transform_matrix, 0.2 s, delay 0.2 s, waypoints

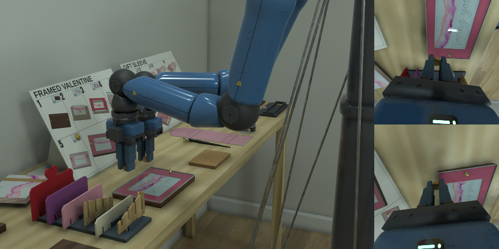R 490 -13 858, 0 0 -100, -100 8 0, 17. L 473 153 893, 0 0 -100, -97 25 0, 17. Base. Camera -93 1279 1371, 32 -91 -28, -94 -33 0
right matrix: -0.081 -0.997 0.003 0.490 -0.997 0.081 -0.004 -0.013 0.003 -0.004 -1.000 0.858; gripper: 0.017
left matrix: -0.254 -0.967 0.003 0.473 -0.967 0.254 0.004 0.153 -0.005 -0.002 -1.000 0.893; gripper: 0.017
base: 0.000 0.000 0.000

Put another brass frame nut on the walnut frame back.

right matrix: 0.192 -0.981 0.005 0.477 -0.981 -0.192 -0.002 -0.011 0.003 -0.004 -1.000 0.861; gripper: 0.010
left matrix: 0.013 -1.000 0.004 0.462 -1.000 -0.013 0.001 0.158 -0.001 -0.004 -1.000 0.890; gripper: 0.011
base: 0.000 -0.001 0.000
